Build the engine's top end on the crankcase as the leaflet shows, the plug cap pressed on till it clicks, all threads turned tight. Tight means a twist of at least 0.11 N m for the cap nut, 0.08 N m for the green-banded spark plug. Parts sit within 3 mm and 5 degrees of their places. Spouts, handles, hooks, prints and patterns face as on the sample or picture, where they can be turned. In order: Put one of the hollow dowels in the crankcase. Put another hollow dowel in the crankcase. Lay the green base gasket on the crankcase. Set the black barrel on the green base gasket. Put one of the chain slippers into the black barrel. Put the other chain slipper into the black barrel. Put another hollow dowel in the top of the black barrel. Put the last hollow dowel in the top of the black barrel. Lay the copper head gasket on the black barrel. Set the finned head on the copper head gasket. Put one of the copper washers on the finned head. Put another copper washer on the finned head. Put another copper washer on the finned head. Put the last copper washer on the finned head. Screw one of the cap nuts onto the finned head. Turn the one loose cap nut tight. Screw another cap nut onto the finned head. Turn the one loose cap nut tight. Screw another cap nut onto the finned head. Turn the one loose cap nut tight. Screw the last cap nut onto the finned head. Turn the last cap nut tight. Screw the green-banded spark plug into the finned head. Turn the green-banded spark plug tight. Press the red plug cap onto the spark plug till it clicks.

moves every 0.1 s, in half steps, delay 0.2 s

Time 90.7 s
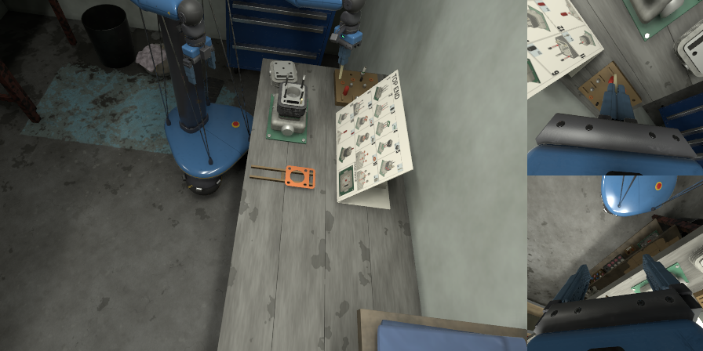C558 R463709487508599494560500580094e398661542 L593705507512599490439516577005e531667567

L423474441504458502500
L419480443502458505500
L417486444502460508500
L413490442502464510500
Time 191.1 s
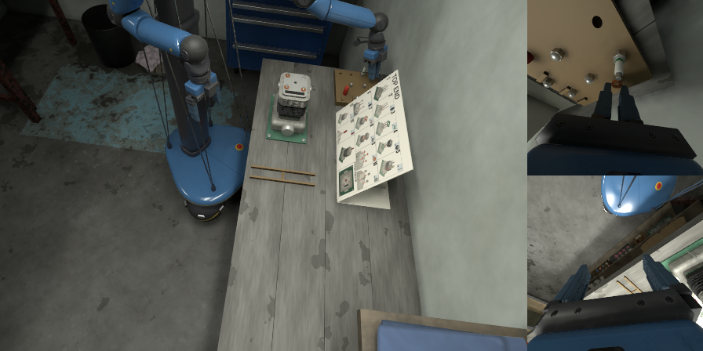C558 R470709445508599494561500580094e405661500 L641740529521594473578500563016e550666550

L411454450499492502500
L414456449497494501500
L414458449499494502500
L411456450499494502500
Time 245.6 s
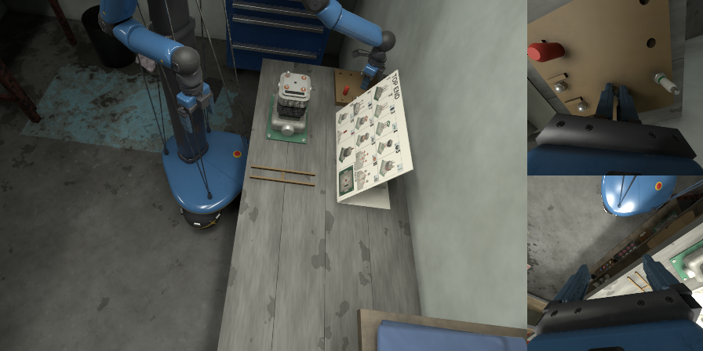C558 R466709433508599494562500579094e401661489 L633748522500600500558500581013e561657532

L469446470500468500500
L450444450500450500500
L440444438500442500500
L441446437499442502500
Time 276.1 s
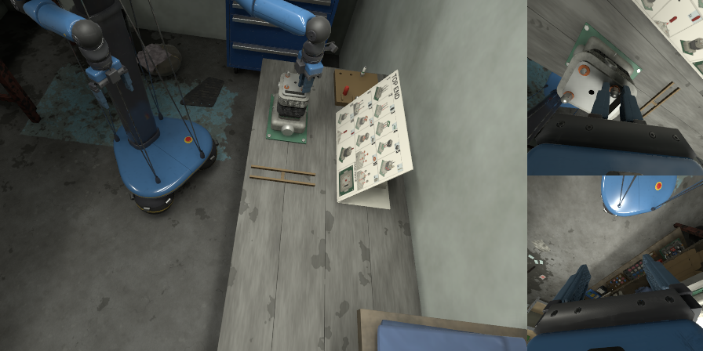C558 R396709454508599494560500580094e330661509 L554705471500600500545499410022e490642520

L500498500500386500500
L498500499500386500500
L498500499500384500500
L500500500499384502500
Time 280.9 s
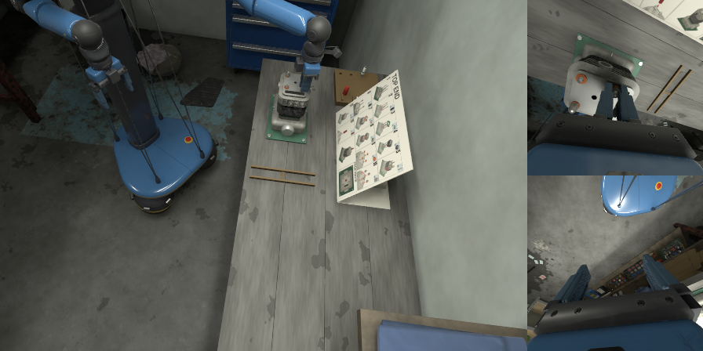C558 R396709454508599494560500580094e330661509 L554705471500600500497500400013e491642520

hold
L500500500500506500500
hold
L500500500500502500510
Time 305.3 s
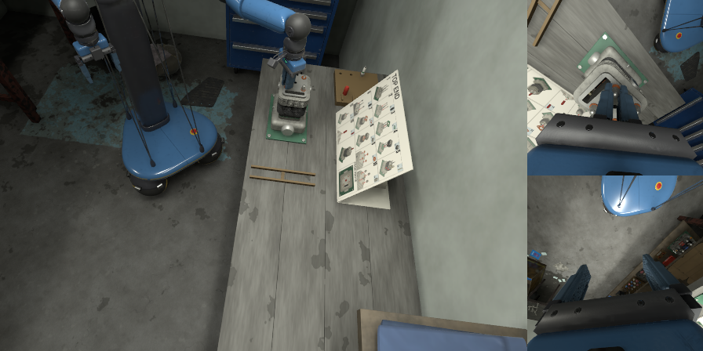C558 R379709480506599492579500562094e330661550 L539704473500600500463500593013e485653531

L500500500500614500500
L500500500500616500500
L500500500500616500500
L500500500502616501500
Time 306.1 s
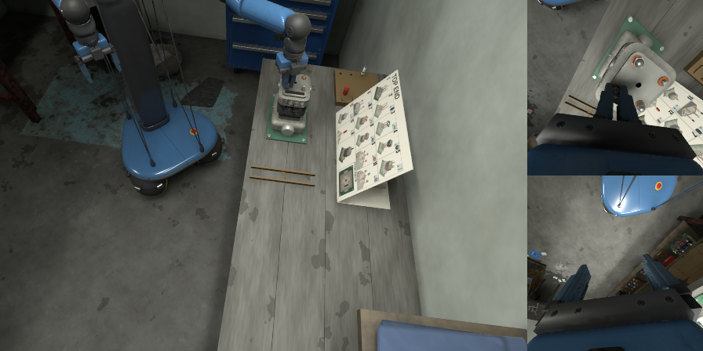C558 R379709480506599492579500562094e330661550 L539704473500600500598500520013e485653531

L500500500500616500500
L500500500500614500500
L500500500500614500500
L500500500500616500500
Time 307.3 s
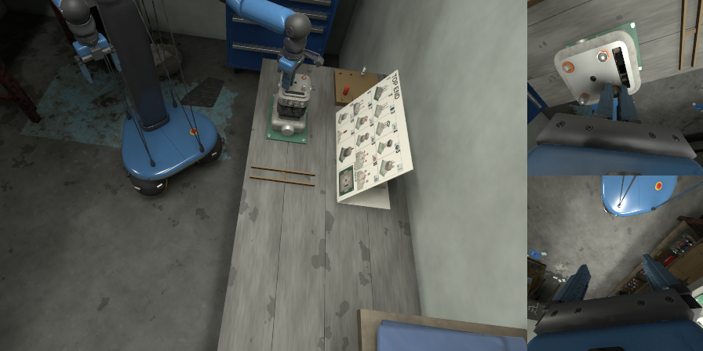C558 R379709480506599492579500562094e330661550 L539705473500600500443500418014e485654531

hold
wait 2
L500500500500452500500
L500500500500402500500
L500500500500386500500
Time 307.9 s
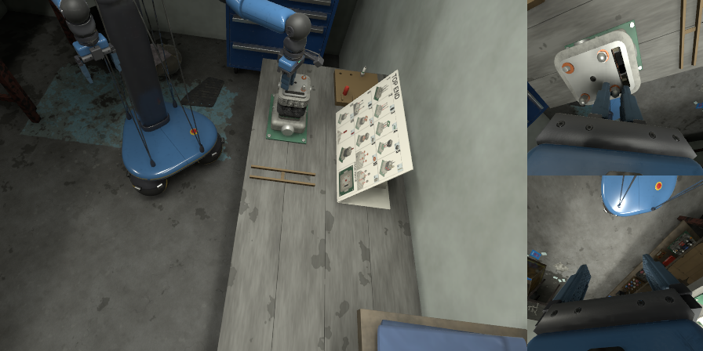C558 R379709480506599492579500562094e330661550 L539704473500600500443500418022e485654531

L500500500500386500500
L500500500500386500500
L500500500500386500500
L500498500500386500500
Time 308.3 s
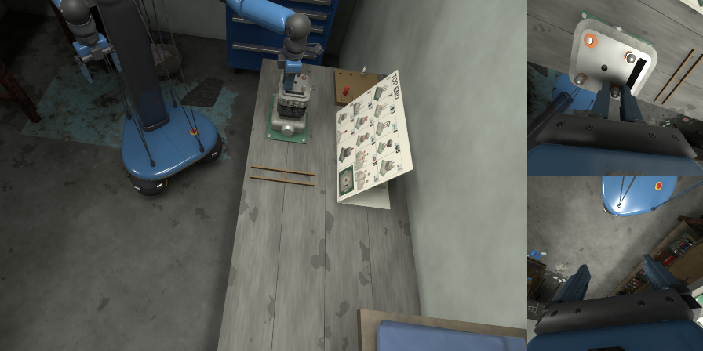C558 R379709480506599492579500562094e330661550 L539705473500600500518500402022e485654531

L500498500500386500500
L500500500500384500500
L499500502500384500500
L499500502500386500500
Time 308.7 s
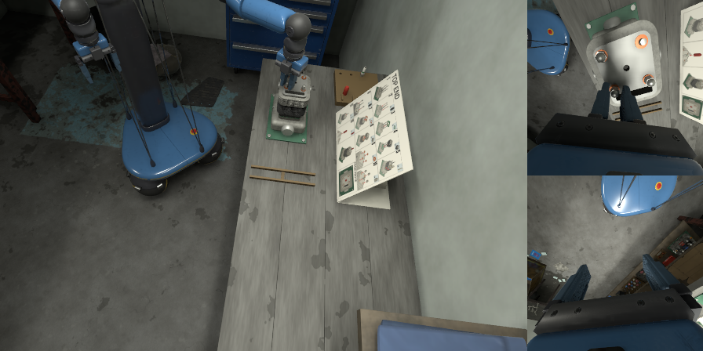C558 R379709480506599492579500562094e330661550 L539704473500600500587500451022e485653531

L500500500500386500500
L500500500500386500500
L500498500500386500500
L500498500500386500500
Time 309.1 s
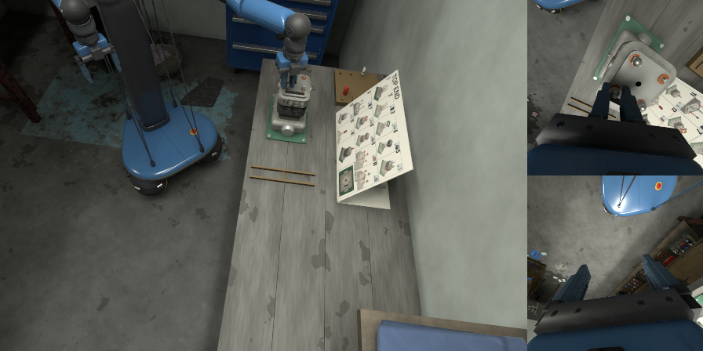C558 R379709480506599492579500562094e330661550 L539705473500600500594500535022e485654531

L500500500500384500500
L500500500500384500500
L500498500500386500500
L500498500500386500500
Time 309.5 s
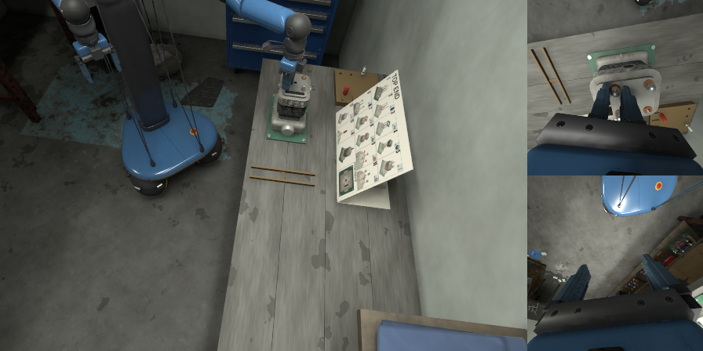C558 R379709480506599492579500562094e330661550 L539705473500600500533500594022e485653531

L500500500500386500500
L500500500500386500500
L499500502500386500500
L499500502500386500500
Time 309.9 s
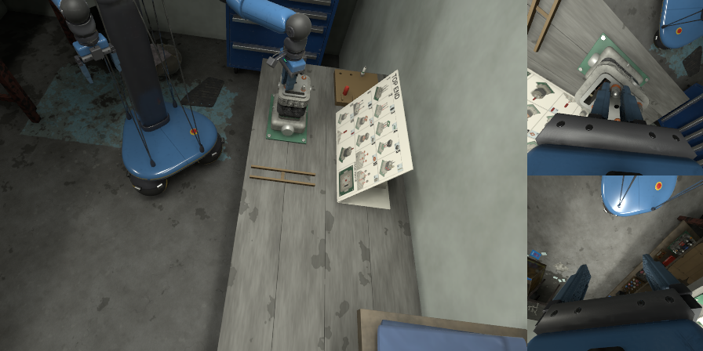C558 R379709480506599492579500562094e330661550 L539704473500600501449499586022e485653531

L500500500500392500478
L500500500501434498500
L500500500501476498500
hold
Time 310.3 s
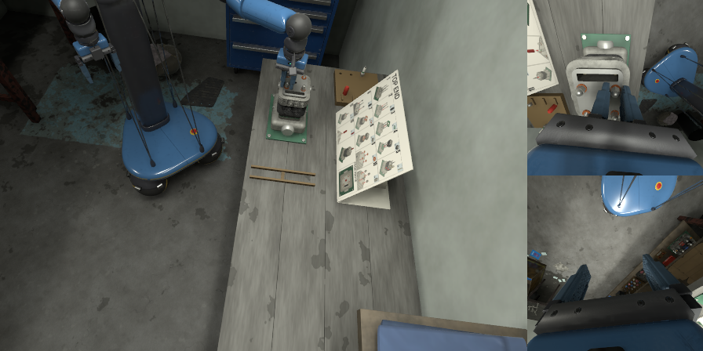C558 R379709480506599492579500562094e330661550 L539705473499600500402499518022e485653531

hold
hold
L500498500500510500500
L500498500500550500500
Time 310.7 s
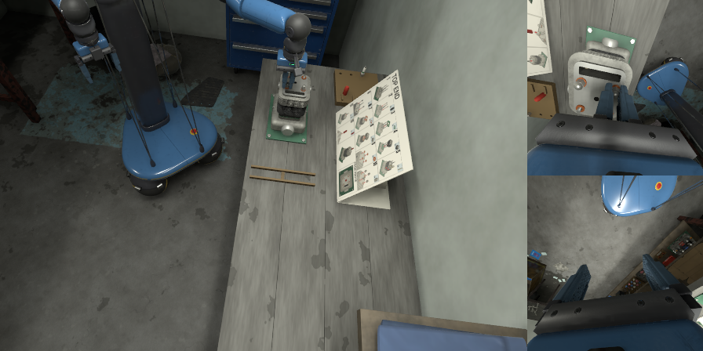C558 R379709480506599492579500562094e330661550 L539705473500600501400500508013e485653531

L500498500500592500500
L500498500499610502500
L500498500499614502500
L500500500500614500500
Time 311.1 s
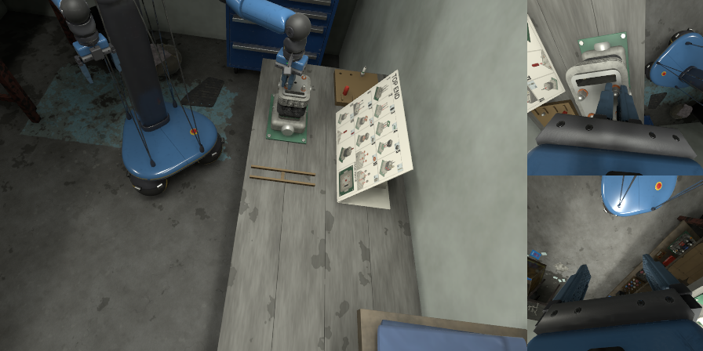C558 R379709480506599492579500562094e330661550 L539705473500600501415500553013e485653531

L500500500500614500500
L500498500499614502500
L500498500499614502500
L500498500500616500500
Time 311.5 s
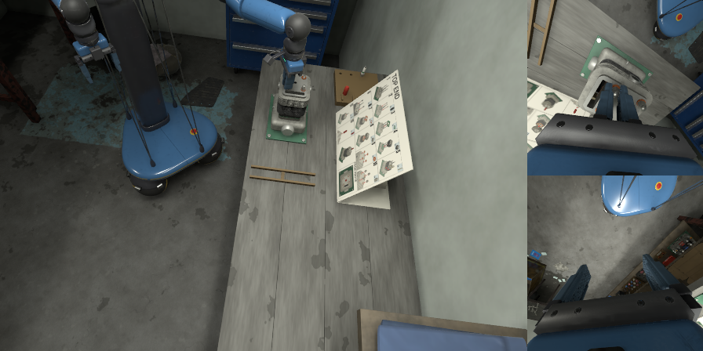C558 R379709480506599492579500562094e330661550 L539705473500600501485499599013e485653531

L500498500500616500500
L500498500500614500500
L500498500500614500500
L500498500500614500500
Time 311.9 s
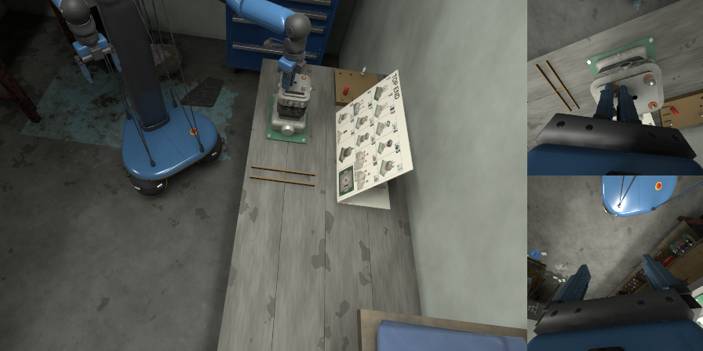C558 R379709480506599492579500562094e330661550 L539705473500600500567500575013e485654531

L500498500500614500500
L500498500500614500500
L500498500500616500500
L500498500500616500500
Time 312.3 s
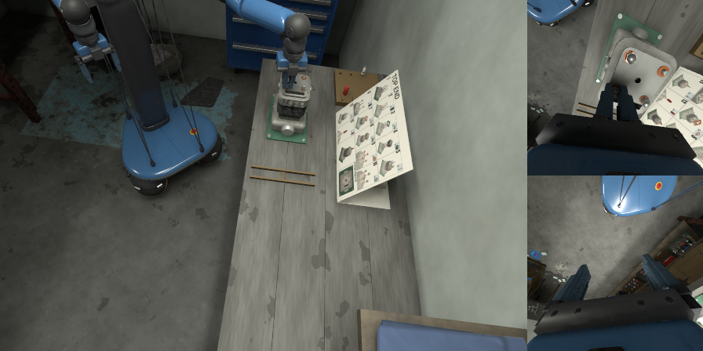C558 R379709480506599492579500562094e330661550 L539705473500600500600500497013e485654531

L500498500502614501500
L500500500500614500500
L500500500500614500500
L500500500500614500500
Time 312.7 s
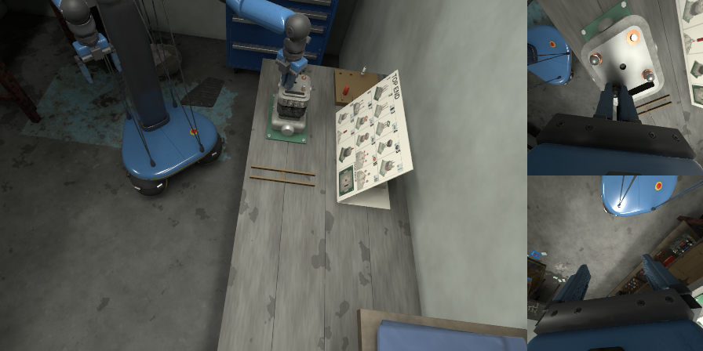C558 R379709480506599492579500562094e330661550 L539705473500600500562500422013e485654531

L500500500500614500500
L500498500500616500500
L500498500500608500510
L500498500500566500509
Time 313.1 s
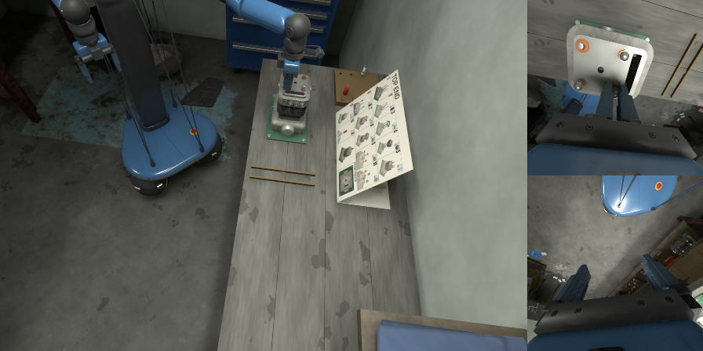C558 R379709480506599492579500562094e330661550 L539705473500600500480500402013e485654531

L500498500500522500500
hold
hold
hold
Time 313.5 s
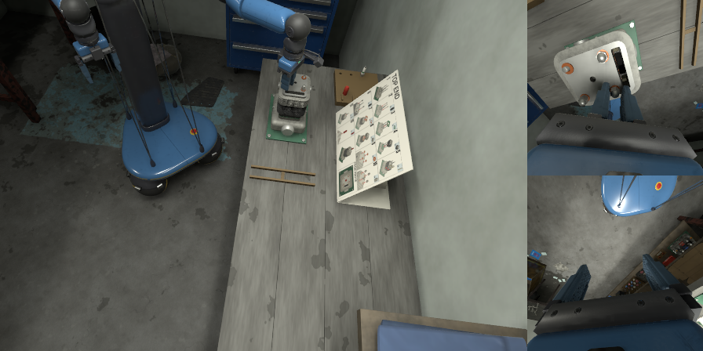C558 R379709480506599492579500562094e330661550 L539705473500600500443500418022e485654531

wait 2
L500500500500452500500
L500500500500404500500
L500500500500388500500
L500500500500386500500
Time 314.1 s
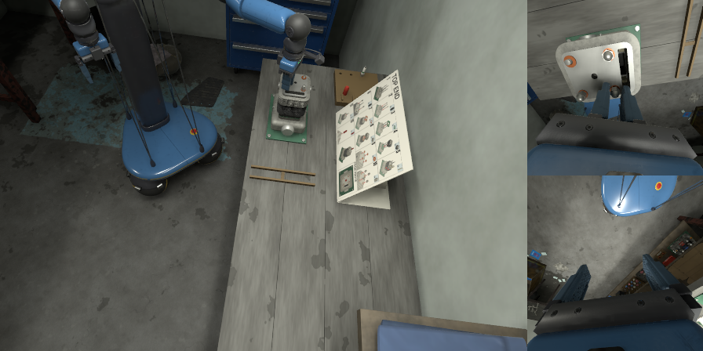C558 R379709480506599492579500562094e330661550 L539705473500600500465500406022e485654531

L500500500500384500500
L500498500500384500500
L500498500500386500500
L500500500500386500500
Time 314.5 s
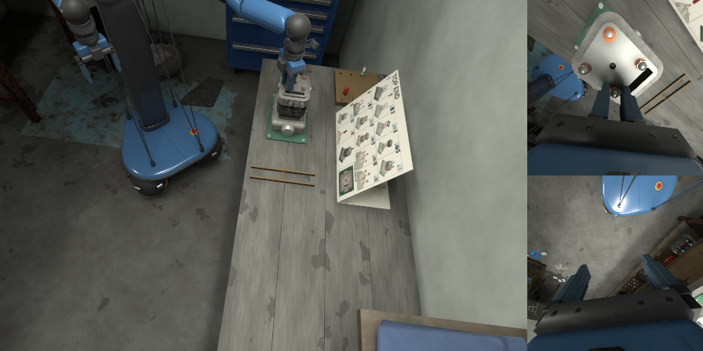C558 R379709480506599492579500562094e330661550 L539705473500600500549500413022e485654531

L499500502500386500500
L499500502500386500500
L500500500500386500500
L500500500500384500500
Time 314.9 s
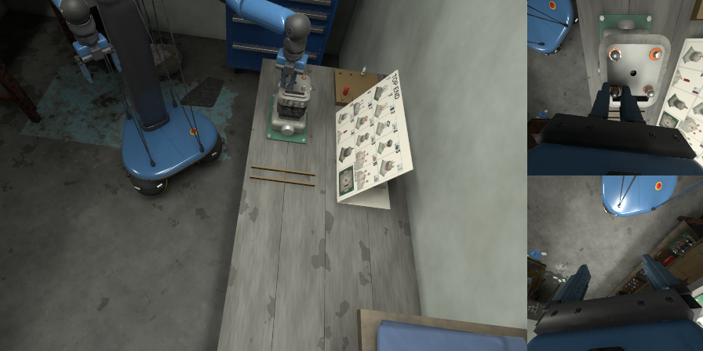C558 R379709480506599492579500562094e330661550 L539705473500600500598500482022e485654531

L500498500500384500500
L500498500500386500500
L500498500500386500500
L500500500500386500500
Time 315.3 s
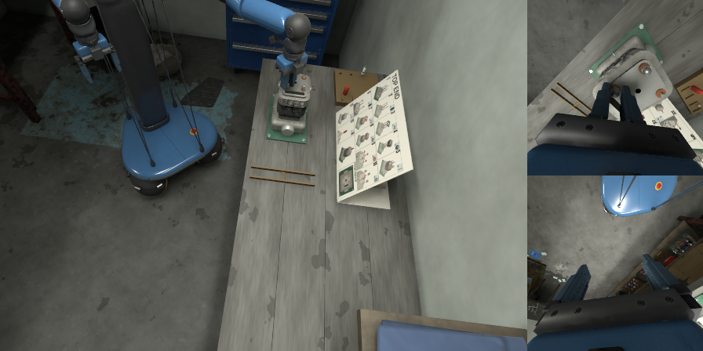C558 R379709480506599492579500562094e330661550 L539705473500600500577500564022e485654531

L500500500500386500500
L500500500500386500500
L500500500500384500500
L500500500500384500500
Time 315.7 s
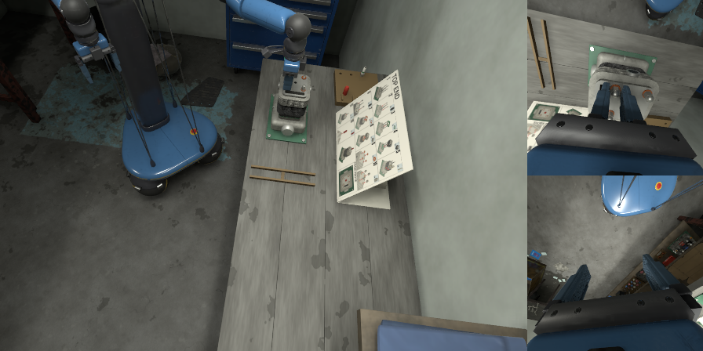C558 R379709480506599492579500562094e330661550 L539705473500600501501499600022e485653531

L499498502500386500500
L499498502500386500500
L500500500500386500500
L500500500501394498478
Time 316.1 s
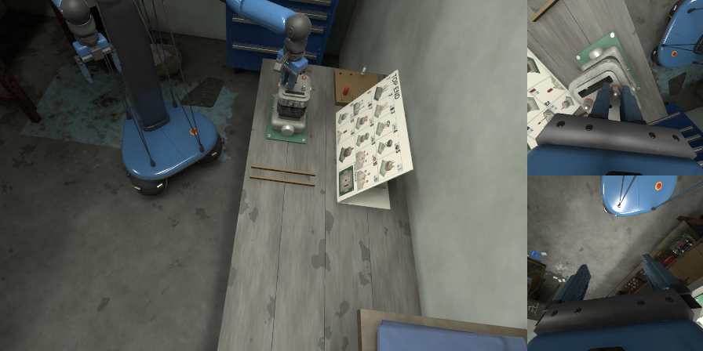C558 R379709480506599492579500562094e330661550 L539705473499600501424499565022e485653531

L500500500501434498500
L498500499498476499500
hold
hold
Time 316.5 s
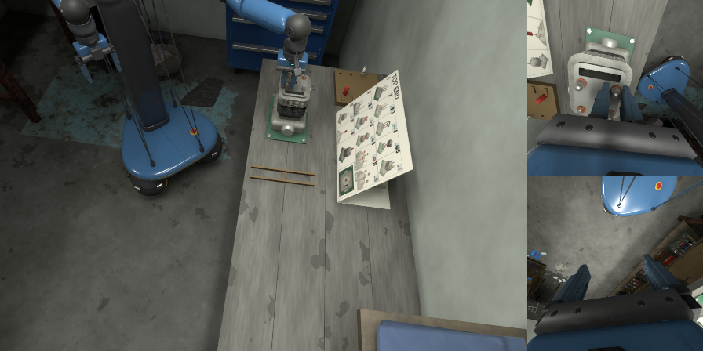C558 R379709480506599492579500562094e330661550 L539705473500600501400500509022e485653531

hold
L500498500500508500500
L500498500500550500500
L500498500500592500500
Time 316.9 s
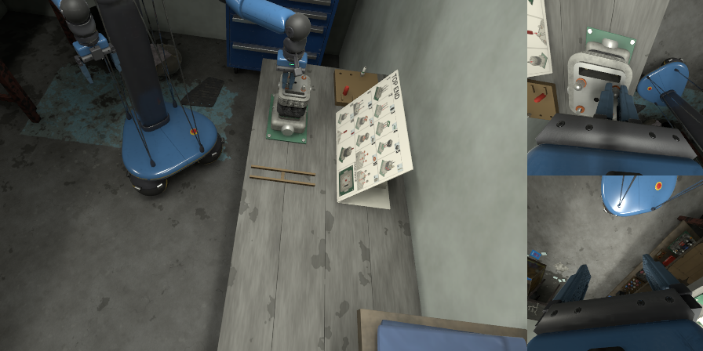C558 R379709480506599492579500562094e330661550 L539705473500600500400500509013e485654531

L500500500500610500500
L500500500500614500500
L500500500500614500500
L500500500500614500500
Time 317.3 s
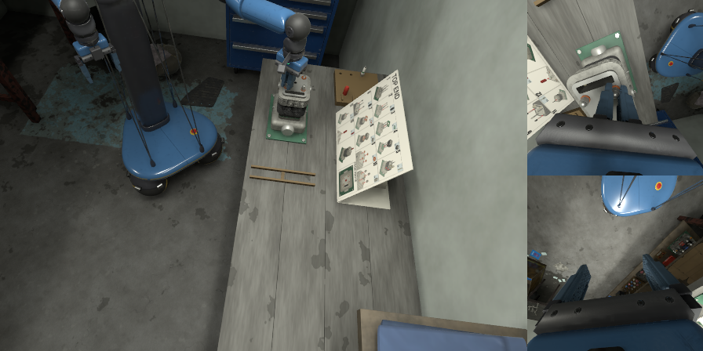C558 R379709480506599492579500562094e330661550 L539705473500600500428500570013e485654531

L502498501500616500500
L502498501500616500500
L500498500500614500500
L500498500500614500500
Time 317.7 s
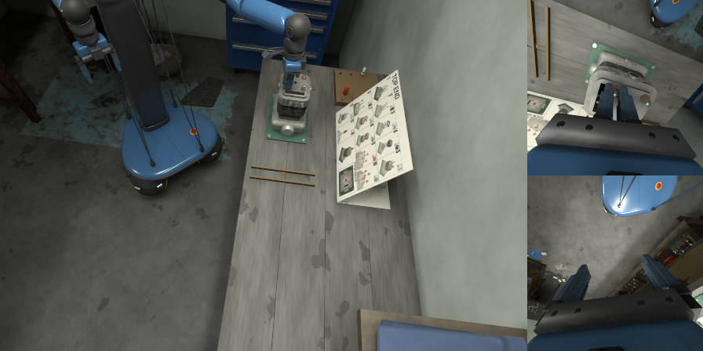C558 R379709480506599492579500562094e330661550 L539705473500600500508500600013e485654531

L501498498500614500500
L501498498500614500500
L501498498500614500500
L501498498500616500500
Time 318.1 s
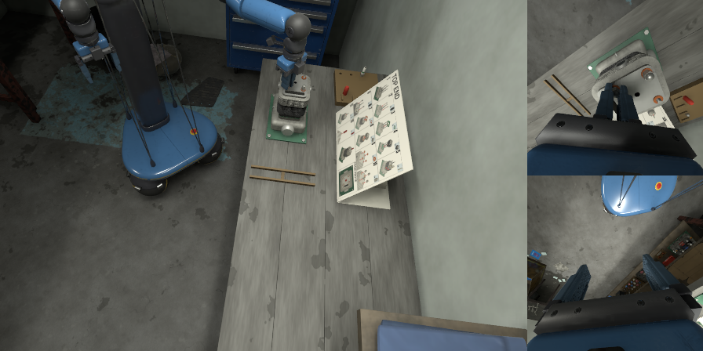C558 R379709480506599492579500562094e330661550 L539705473500600500581500559013e485654531

L501498498500616500500
L500500500500614500500
L500500500500614500500
L500500500500614500500
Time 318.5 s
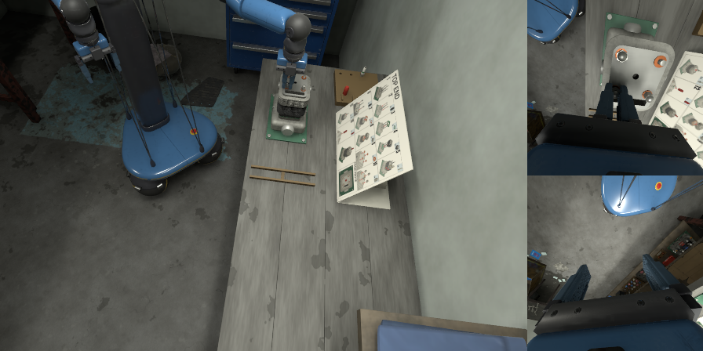C558 R379709480506599492579500562094e330661550 L539705473500600500597500475013e485653531

L500500500500614500500
L498500499500616500500
L498500499500614500500
L498500499500614500500
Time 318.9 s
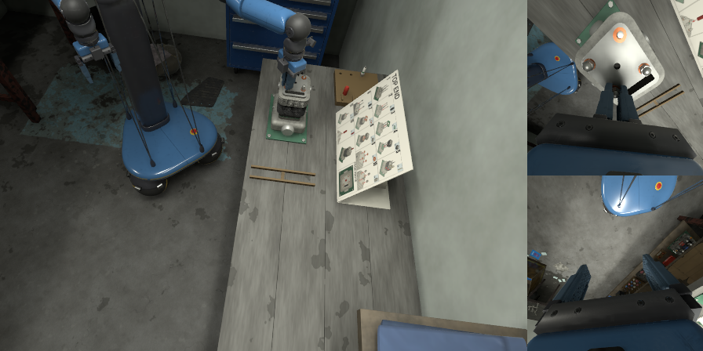C558 R379709480506599492579500562094e330661550 L539705473500600500544500410013e485653531

L500500500500614500500
L500498500500606500510
L500498500500568500509
hold
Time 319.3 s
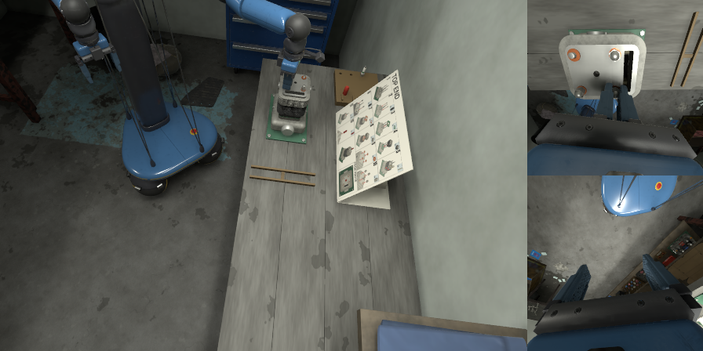C558 R379709480506599492579500562094e330661550 L539705473500600500460500408013e485654531

hold
hold
hold
hold
hold
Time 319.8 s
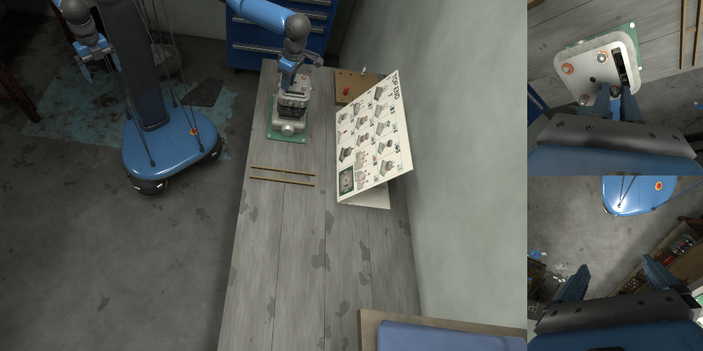C558 R379709480506599492579500562094e330661550 L539705473500600500443500418022e485654531

L500500500500452500500
L500500500500404500500
L500500500500388500500
L499500502500386500500
L499500502500384500500
